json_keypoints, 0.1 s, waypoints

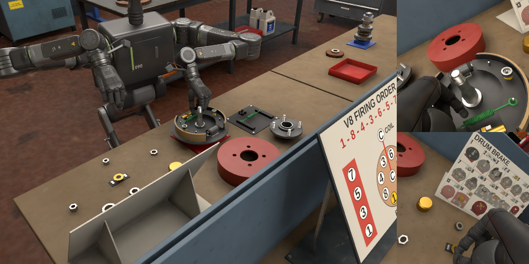R 419 -263 1040, 0 0 -100, 100 -2 0, 0, tips 15 39 124, 17 51 125, 6 44 68, -10 41 61, -21 40 55. L 424 36 900, 6 -22 -97, -98 -21 -1, 5, tips 15 -33 125, 15 -62 126, 6 -45 67, -10 -41 60, -22 -40 54. Base. Camera 1410 -585 1639, -69 44 -58, 55 83 -3
{"right": {"points": [418.6, -263.0, 1160.1, 408.5, -262.3, 1040.1, 428.5, -262.8, 1040.1], "thumb": [14.6, 39.2, 123.5], "index": [17.5, 50.7, 125.0], "middle": [6.3, 43.5, 68.5], "ring": [-9.6, 41.0, 61.0], "little": [-21.0, 40.0, 54.8]}, "left": {"points": [417.3, 62.3, 1017.4, 411.7, 33.8, 900.2, 436.1, 39.0, 900.5], "thumb": [14.5, -33.2, 124.6], "index": [15.2, -61.8, 126.2], "middle": [6.4, -44.6, 67.2], "ring": [-9.6, -41.3, 59.9], "little": [-21.6, -40.4, 54.5]}, "base": [0.0, 0.0, 0.000]}

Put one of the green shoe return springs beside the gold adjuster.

{"right": {"points": [418.5, -262.5, 1160.1, 408.5, -262.0, 1040.1, 428.5, -262.4, 1040.1], "thumb": [15.1, 42.6, 122.5], "index": [17.6, 48.1, 124.2], "middle": [6.3, 43.5, 68.6], "ring": [-9.8, 40.8, 61.9], "little": [-20.7, 40.0, 54.6]}, "left": {"points": [417.1, 61.9, 1025.4, 410.7, 33.6, 908.2, 437.2, 39.2, 908.5], "thumb": [14.5, -31.2, 124.6], "index": [15.3, -61.4, 126.2], "middle": [6.4, -44.5, 67.2], "ring": [-9.7, -41.4, 59.9], "little": [-20.4, -40.4, 54.3]}}
